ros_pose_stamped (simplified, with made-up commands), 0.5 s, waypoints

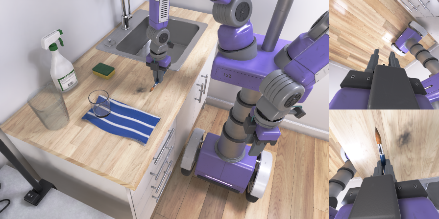R 197 -406 59, 0 0 -100, -2 -100 0, 11. L 488 31 181, 0 0 -100, -91 -41 0, 32. Camera 951 -49 766, -62 -27 -74, -41 91 1
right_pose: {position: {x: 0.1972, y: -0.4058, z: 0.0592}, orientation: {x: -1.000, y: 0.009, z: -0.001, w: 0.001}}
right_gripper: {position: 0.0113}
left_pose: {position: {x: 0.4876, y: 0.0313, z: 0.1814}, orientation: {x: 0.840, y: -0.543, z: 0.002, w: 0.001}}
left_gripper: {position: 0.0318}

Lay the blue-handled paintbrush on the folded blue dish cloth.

right_pose: {position: {x: 0.3048, y: -0.4122, z: 0.0585}, orientation: {x: -0.957, y: 0.291, z: 0.001, w: 0.001}}
right_gripper: {position: 0.0000}
left_pose: {position: {x: 0.4876, y: 0.0315, z: 0.1815}, orientation: {x: 0.840, y: -0.543, z: 0.003, w: 0.001}}
